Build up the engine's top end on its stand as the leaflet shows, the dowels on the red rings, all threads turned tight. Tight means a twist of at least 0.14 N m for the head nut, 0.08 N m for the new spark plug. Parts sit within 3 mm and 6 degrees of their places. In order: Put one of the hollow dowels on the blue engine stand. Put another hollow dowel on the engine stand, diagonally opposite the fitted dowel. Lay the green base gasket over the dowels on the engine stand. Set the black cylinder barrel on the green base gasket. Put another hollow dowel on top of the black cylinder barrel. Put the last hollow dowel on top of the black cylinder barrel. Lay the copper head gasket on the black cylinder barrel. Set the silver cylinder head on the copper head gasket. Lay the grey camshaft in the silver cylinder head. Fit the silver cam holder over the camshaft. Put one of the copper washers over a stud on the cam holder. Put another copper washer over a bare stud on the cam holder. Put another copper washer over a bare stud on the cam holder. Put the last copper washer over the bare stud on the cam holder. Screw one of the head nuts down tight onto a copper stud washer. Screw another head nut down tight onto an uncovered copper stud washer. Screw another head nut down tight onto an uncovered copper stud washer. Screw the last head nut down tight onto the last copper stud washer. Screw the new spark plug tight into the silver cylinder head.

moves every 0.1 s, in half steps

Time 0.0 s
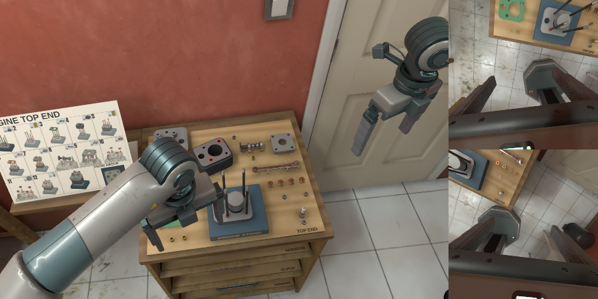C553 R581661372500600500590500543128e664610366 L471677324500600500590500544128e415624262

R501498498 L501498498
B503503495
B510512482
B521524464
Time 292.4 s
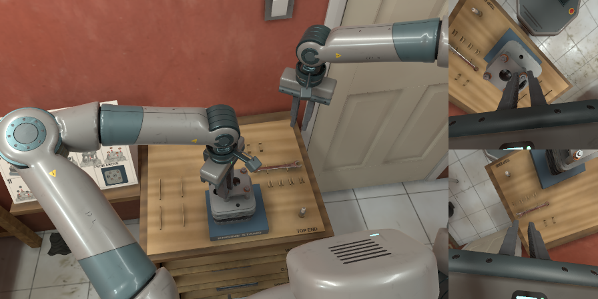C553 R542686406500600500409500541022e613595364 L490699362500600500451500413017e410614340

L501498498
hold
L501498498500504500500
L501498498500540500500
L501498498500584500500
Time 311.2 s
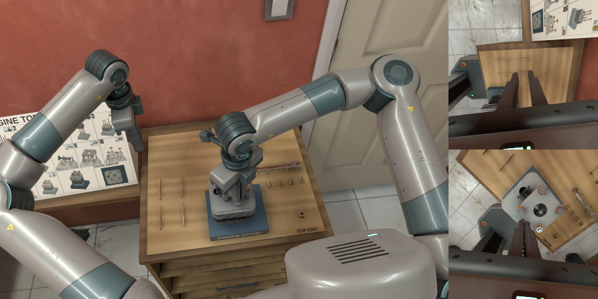C553 R497700357500600500571500570003e578628384 L430686392501600500478500597022e384641324

R503498497500542500500e499484494
R503498497500586500500
R503498497500626500500
R503498497500644500500e498452480
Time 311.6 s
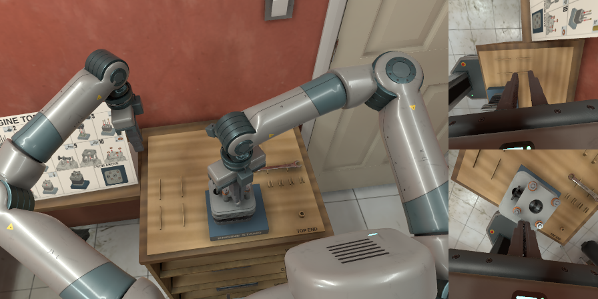C553 R497700357500600500590500543003e578624382 L430686392501600500478500597022e384641324

R503498497500652500500
R503498497500656500500
R503498497500656500500e495444472
R503498497500656500500
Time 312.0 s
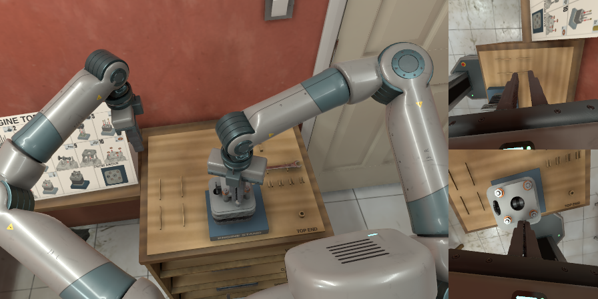C553 R497700357500600500597500474003e578616379 L430686392501600500478500597022e384641324

R503498497500656500500
R501498498500658500500e488438464
R501498498500658500500
R501498498500658500500
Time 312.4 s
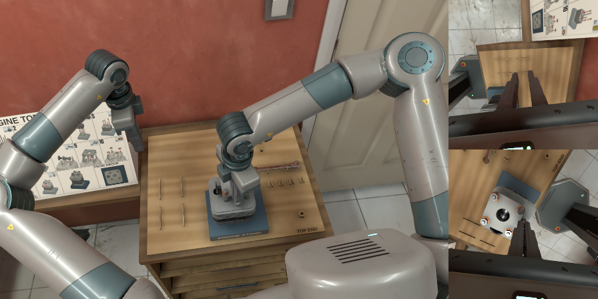C553 R498700357500600499537500407003e577606373 L430686392501600500478500597022e384641324

R501498498500656500500e480436452
R501498498501656498500
R501498498501656498500
R501498498501658498500
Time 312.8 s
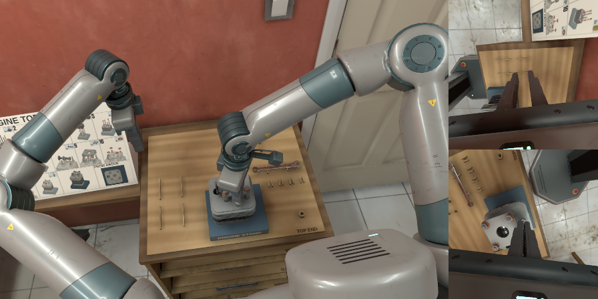C553 R497700357500600500456500410003e574596365 L430686392501600500478500597022e384641324

R501498498500658500500e464434434
R501498498500656500500
R501498498502656501500
R501498498501656498500
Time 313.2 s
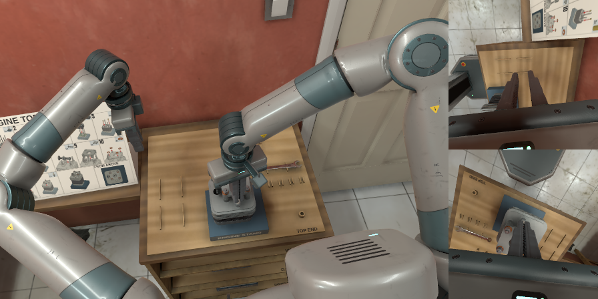C553 R497700357500600499404499472003e569586355 L430686392501600500478500597022e384641324

R501498498501656498500
R501498498501656498500
R501498498503656500500
R503498500503658500500
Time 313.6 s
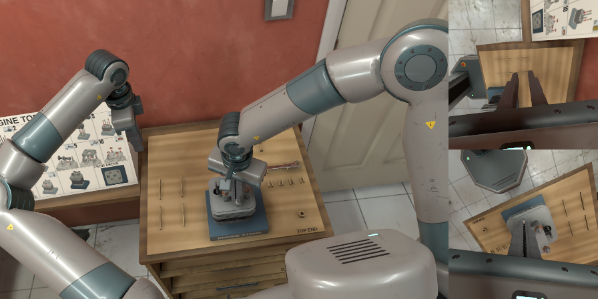C553 R497700357500600499409500542003e561578342 L430686392501600500478500597022e384641324

R503498500503658500500
R503498500501652498500
R503498500501614498500
R503498500501570498500
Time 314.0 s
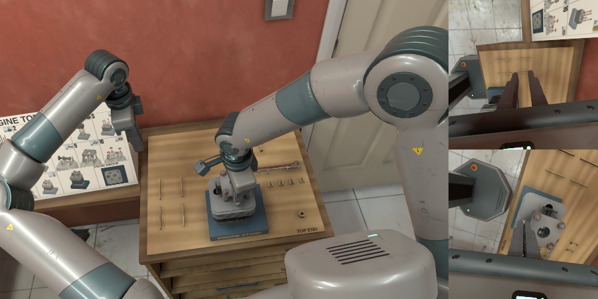C553 R497700357500600500477500597003e552573329 L430686392501600500478500597022e384641324

hold
hold
hold
hold
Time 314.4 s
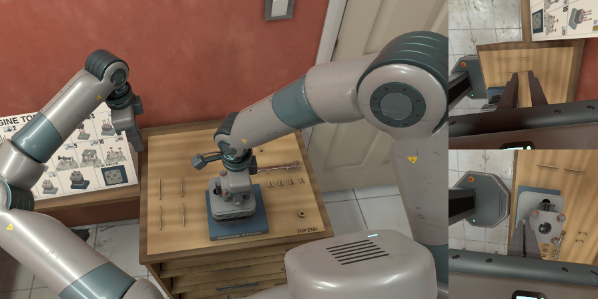C553 R497700357500600500490500600003e551573327 L430686392501600500478500597022e384640324

R501498498500500500510
hold
hold
hold
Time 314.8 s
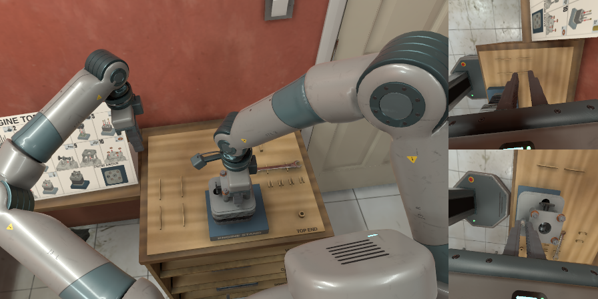C553 R497700357500600500490500600013e551573327 L430686392501600500478500597022e384640324

R503498497502494501500
R504498495500458500500e534514552
R504498498500414500500e562528591
R503498500500378500500
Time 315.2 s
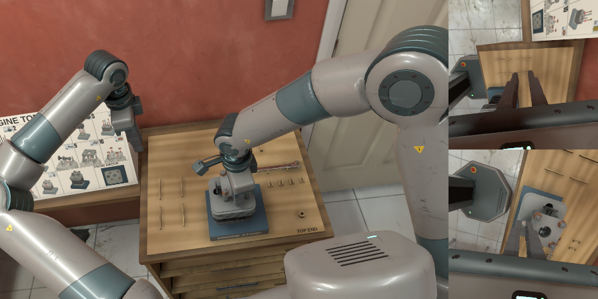C553 R497700357501600500466501594013e554574332 L430686392501600500478500597022e384641324

R503500503502358501500
R502498501502352501500
R500498497502348501500
R500498497500348500500
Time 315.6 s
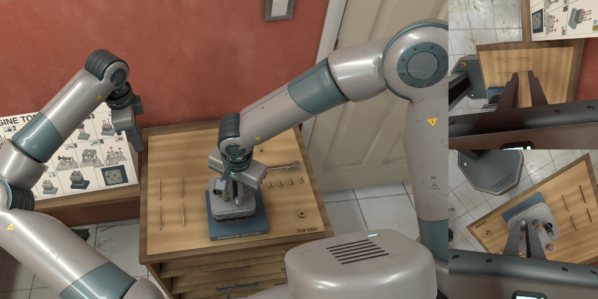C553 R497700357500600500410500543013e564580346 L430686392501600500478500597022e384641324

R501498498500348500500
R503498500500348500500
R503498500500348500500
R503498500500348500500
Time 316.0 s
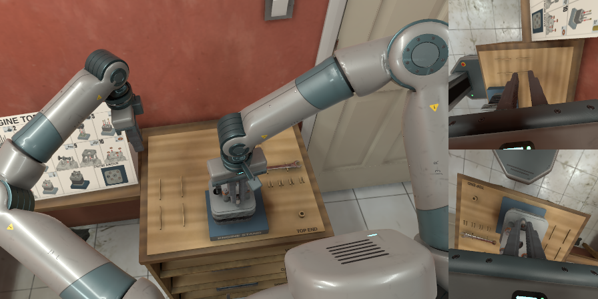C553 R497700357500600500407500464013e571589359 L430686392501600500478500597022e384641324

R501498498500348500500
R501498498499348502500
R501498498499348502500e522572558
R503498500500348500500
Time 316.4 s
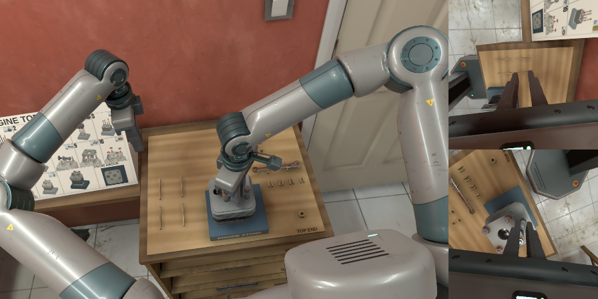C553 R497700357500600500453500412013e576601369 L430686392501600500478500597022e384641324

R504498498500348500500
R503500497500346500500
R503500497500346500500e508568540
R501500498500348500500
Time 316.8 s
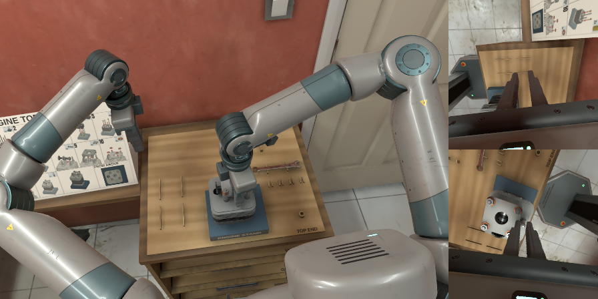C553 R497700357500600500531500405013e578611376 L430686392501600500478500597022e384641324

R501498498500348500500
R503498497500348500500e503558528
R503498497500346500500
R504498498500346500500
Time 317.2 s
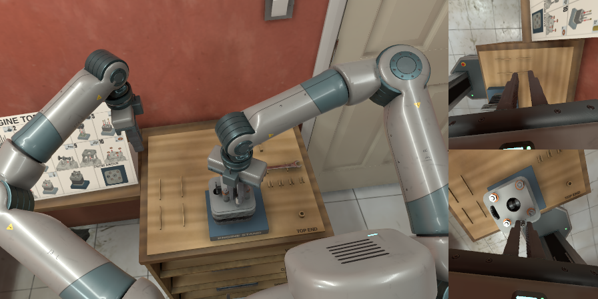C553 R497700357500600500590500457013e578619380 L430686392501600500478500597022e384641324

R504498498500346500500e496554520
R503498500500348500500
R501498498500352500500
R501498498500388500500
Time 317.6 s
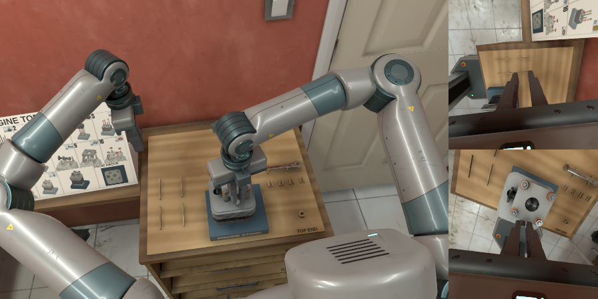C553 R497700357500600500590500544013e578628383 L430686392501600500478500597022e384641324

R501498498500432500500
hold
R501498498500488500487
hold
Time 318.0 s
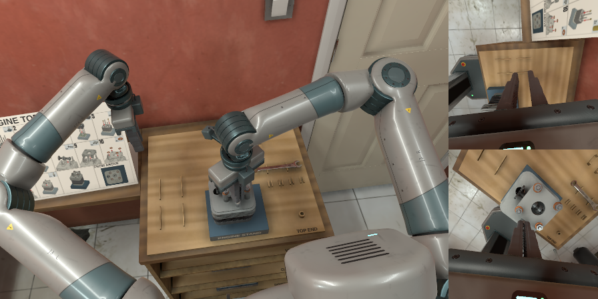C553 R497700357500600499579500562003e578631384 L430686392501600500478500597022e384641324

hold
hold
R503500497502506501500
R503500497502542501500e499484494
R503500497500588500500
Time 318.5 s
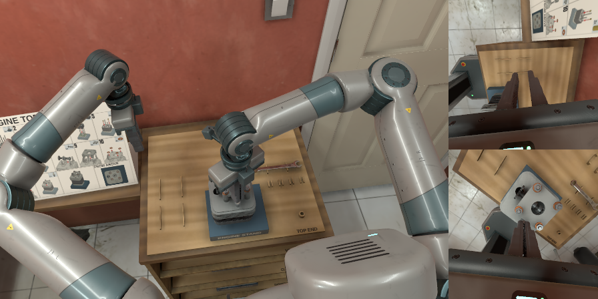C553 R497700357500600500581500558003e578630384 L430686392501600500478500597022e384641324

R503500497500626500500
R503500497500644500500e501454483
R503500497500652500500
R503500497500654500500
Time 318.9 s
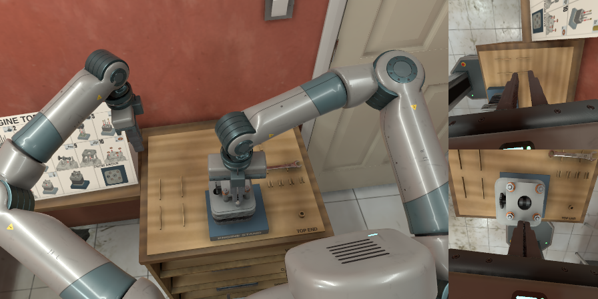C553 R497700357500600500600500493003e578623382 L430686392501600500478500597022e384641324

R503500497500656500500e498448477
R503500497500656500500
R503500497500658500500
R501500498500658500500e493440468
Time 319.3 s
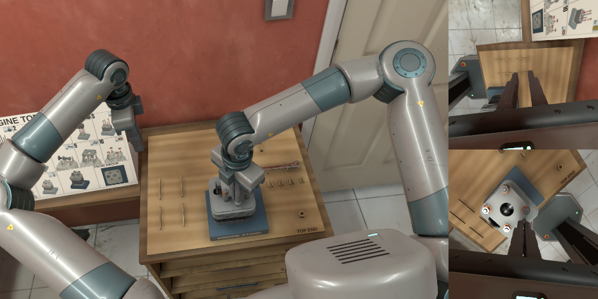C553 R498700357500600500562500422003e578615378 L430686392501600500478500597022e384641324

R501500498500658500500
R501500498500656500500
R501500498500656500500
R501500498500656500500e482436453
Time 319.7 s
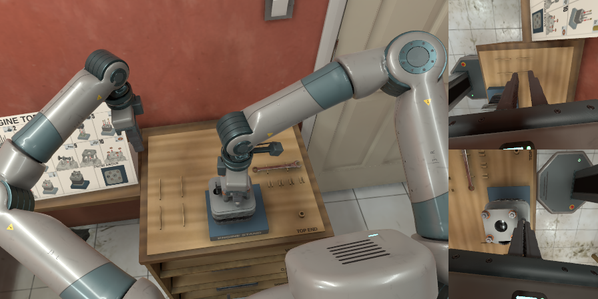C553 R498700357500600499485499401003e577605372 L430686392501600500478500597022e384641324

R501500498501658498500
R501500498501658498500
R501500498501658498500
R501500498500656500500
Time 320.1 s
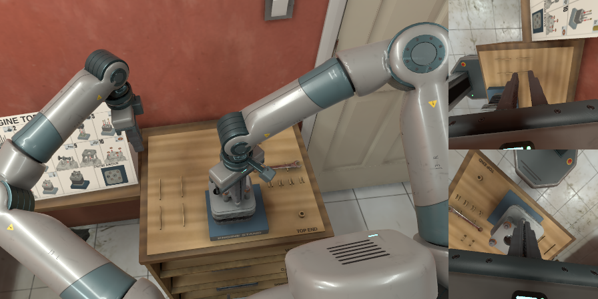C553 R497700357500600500416500445003e574595364 L430686392501600500478500597022e384641324

R501500498502656501500
R501500498501656498500e456436424
R501500498501656498500
R501500498501656498500
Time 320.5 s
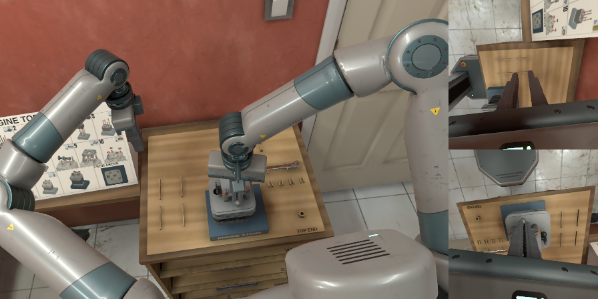C553 R497700357500600499403500524003e568585353 L430686392501600500478500597022e384641324

R503500500501658498500
R503500500503658500500
R503500500501658498500
R503500500501652498500
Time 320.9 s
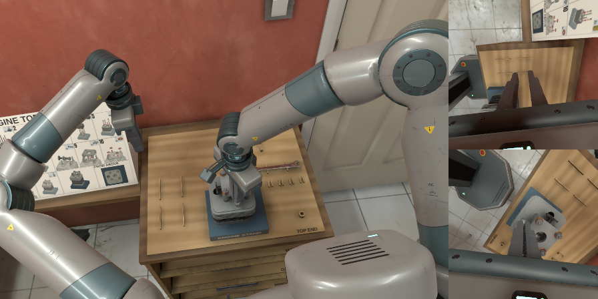C553 R497700357500600500453500588003e560577340 L430686392501600500478500597022e384641324

R503498500501614498500
R503498500503570500500
hold
hold
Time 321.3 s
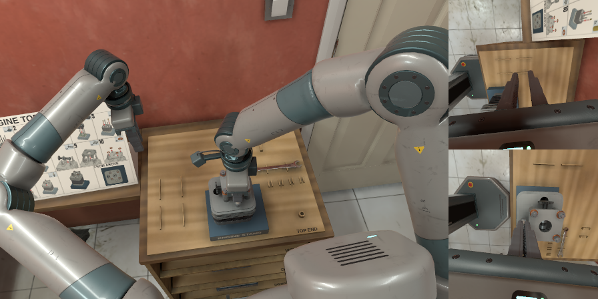C553 R497700357500600500500500600003e554574331 L430686392501600500478500597022e384641324

hold
R501498498500500500500
hold
hold
R504498498500500500510
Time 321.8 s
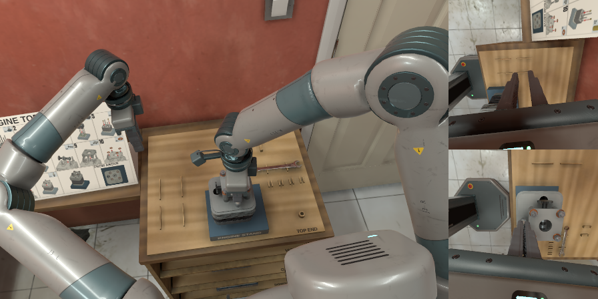C553 R497700357500600500502500600003e554574331 L430686392501600500478500597022e384641324

R504498498500500500509
hold
hold
R501500498500494500500
R501500498500460500500
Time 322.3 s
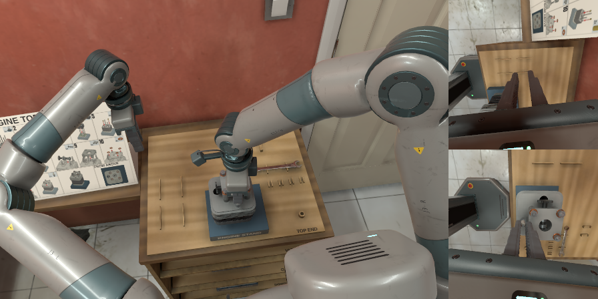C553 R498700357501600500500500600012e554574331 L430686392501600500478500597022e384641324

R501500498500418500500
R501498498500382500500
R501498498500364500500e555536587
R503498497500356500500
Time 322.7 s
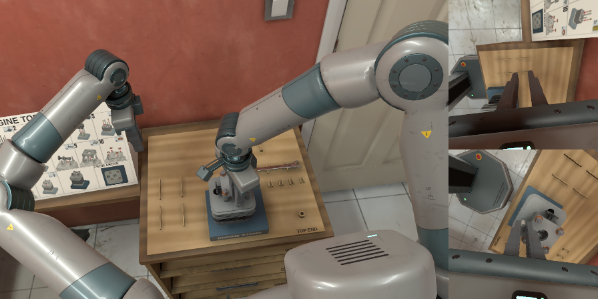C553 R497700357501600500445500583012e559577339 L430686392501600500478500597022e384641324

R501498498499354502500
R501498498500352503500
R501498498500352503500
R503498500502354501500
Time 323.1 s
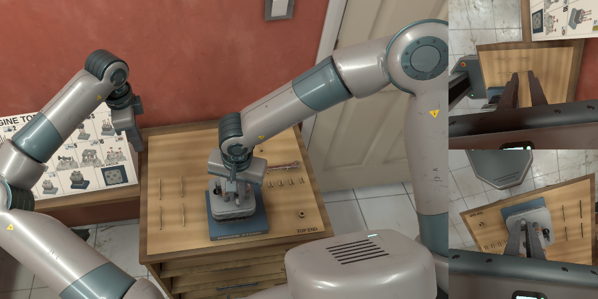C553 R497700357500600500402500520012e568584353 L430686392501600500478500597022e384641324

R503498500500354500500
R501498498500354500500e530566570
R501498498500352500500
R501498498500352500500
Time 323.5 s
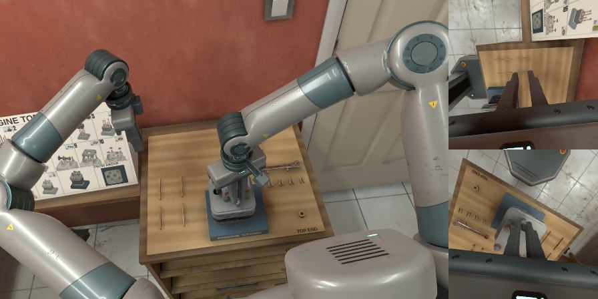C553 R497700357500600500416500445012e573594363 L430686392501600500478500597022e384641324

R501500498500352500500
R501500498500352500500e519568552
R503500500500352500500
R504498498500352500500
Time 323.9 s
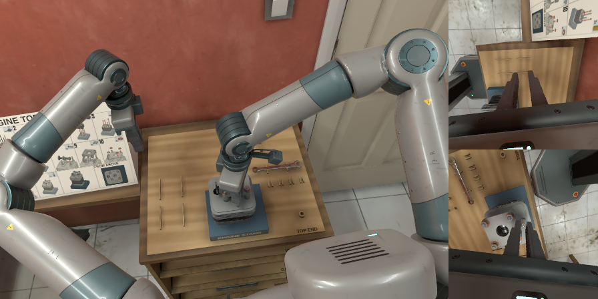C553 R497700357500600500480500402012e576604371 L430686392501600500478500597022e384641324

R503498497500352500500e511564540
R503498497499354502500
R501498498500354500500
R501498498500352500500e503560531
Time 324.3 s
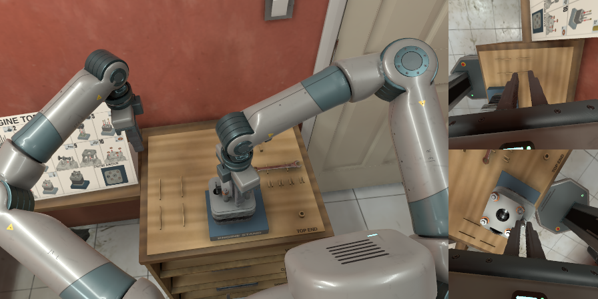C553 R497700357500600500554500416012e578613377 L430686392501600500478500597022e384641324

R501498498500352500500
R503498497500352500500
R503500497500352500500e499554523
R504500498500352500500
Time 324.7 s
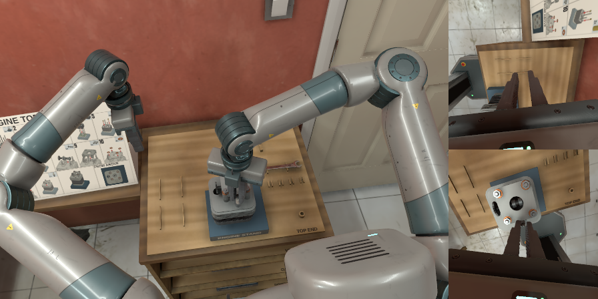C553 R497700357500600500598500479012e578622381 L430686392501600500478500597022e384641324

R503498500500352500500
R503498497500352500500e496550517
R501498498500356500500
R501498498500392500500
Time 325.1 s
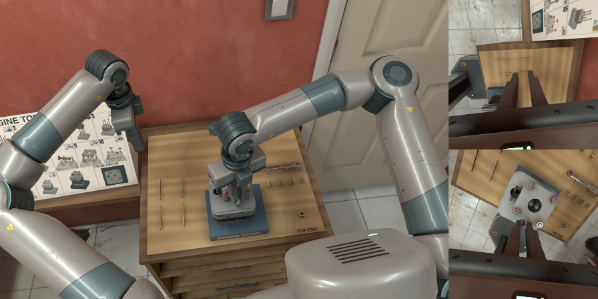C553 R498700357500600500585500553012e578629384 L430686392501600500478500597022e384640324

R503500497500434500500
R501498498
R503498497500490500488
hold
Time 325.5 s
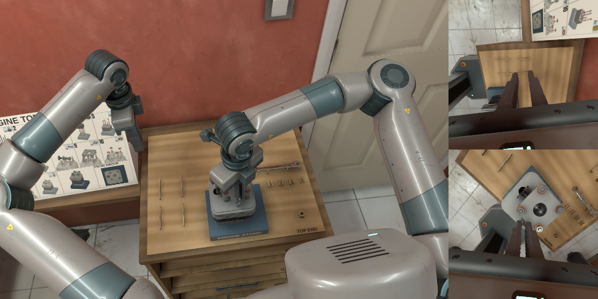C553 R497700357500600499573500569003e578632385 L430686392501600500478500597022e384640324

hold
hold
R504498498500504500500
R504498498500540500500
R503498500500586500500e502472491
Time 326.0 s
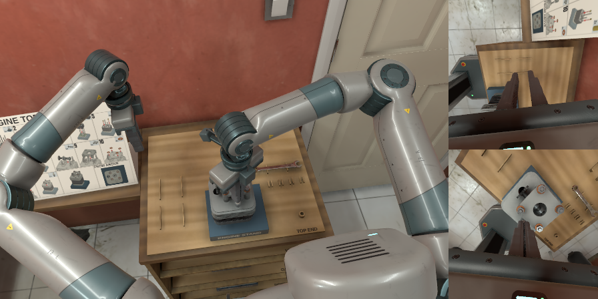C553 R497700357500600500573500568002e578632385 L430686392501600500478500597022e384640324

R501498498500626500500
R501498498500646500500
R501498498501652498500
R501498498501654498500e500448479
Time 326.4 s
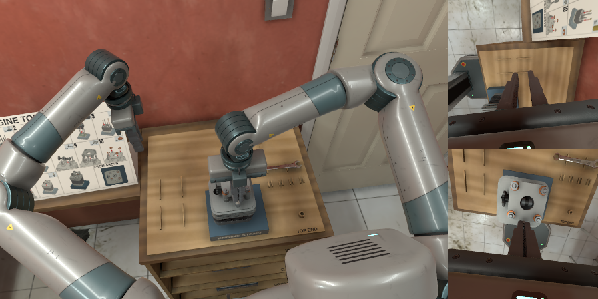C553 R497700357500600499600500503003e578625383 L430686392501600500478500597022e384640324

R501498498500656500500
R501498498502658501500
R501498498502658501500e498444475
R501498498502658501500
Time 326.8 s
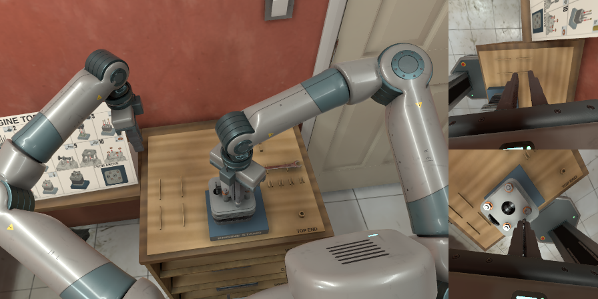C553 R497700357500600499569500428003e578617379 L430686392501600500478500597022e384641324

R501498498500656500500e491438467
R503498497500656500500
R503498497500656500500
R503498497501656498500
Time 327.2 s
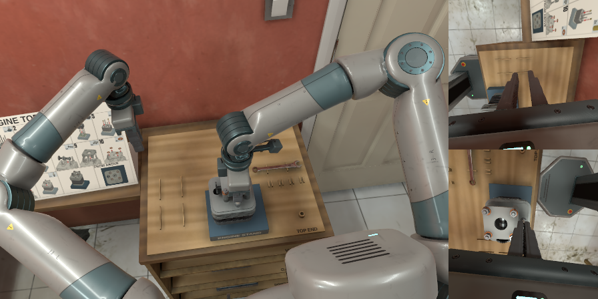C553 R497700357499600499504499400003e577607374 L430686392501600500478500597022e384641324

R503498497501658498500e479436454
R503498497501658498500
R503498497500658500500
R503498497500656500500e470434439
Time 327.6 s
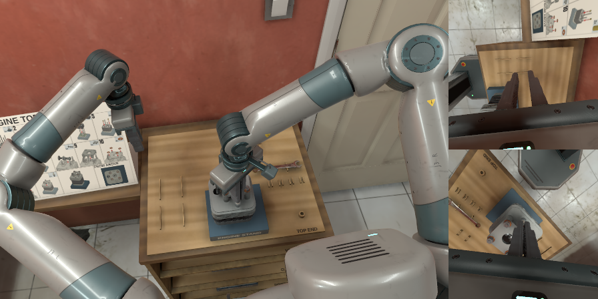C553 R497700357500600500422500437003e574597366 L430686392501600500478500597022e384641324

R501498498500656500500
R501498498500656500500
R503498497501656498500
R503498497501656498500
